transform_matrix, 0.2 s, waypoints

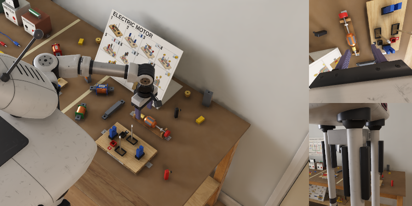R 698 19 939, 0 0 -100, -100 0 0, 62. Base. Camera -135 -620 2277, 52 37 -77, 63 -78 5
matrix: 0.000 -1.000 -0.001 0.698 -1.000 0.000 0.002 0.019 -0.002 0.001 -1.000 0.939; gripper: 0.062
base: 0.000 0.000 0.000

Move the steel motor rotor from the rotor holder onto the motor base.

matrix: 0.000 -1.000 0.007 0.736 -1.000 0.000 0.001 -0.005 -0.001 -0.007 -1.000 0.911
